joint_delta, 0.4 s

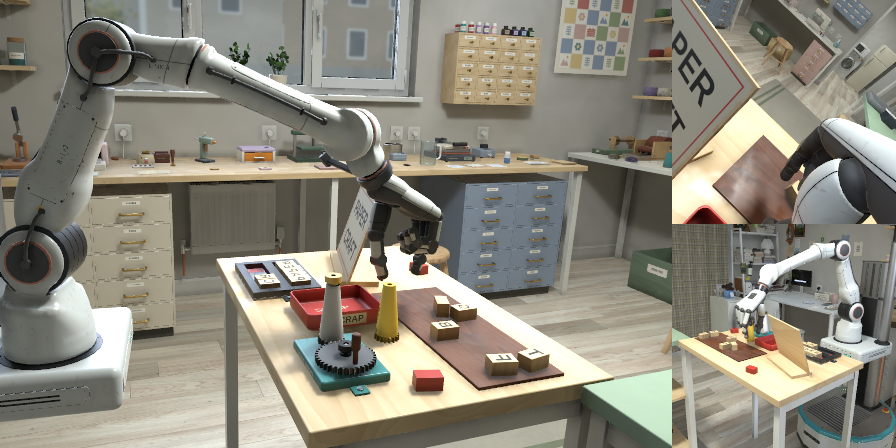R joints 11 15 97 12 42 -51, 697 -53 87, -1 -3 -100, 97 24 -1, 35, tips 21 28 177, 21 105 178, 9 62 105, -14 57 94, -30 56 84. Torso joints 346. Camera 283 -1052 435, 26 93 -24, 96 -26 3

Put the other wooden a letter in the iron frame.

R552614343568703137501t500500500i500500500m500500500r499500499l500500500
